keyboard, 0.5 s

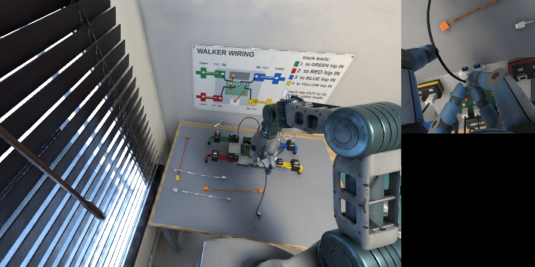R 253 684 465, 0 100 0, -37 0 93, 69, tips 0 -71 157, 13 0 159, 0 18 158, -14 0 159. Base. Camera 807, 0 75 66, 100 0 0

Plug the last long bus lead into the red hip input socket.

> d3 w1 q13
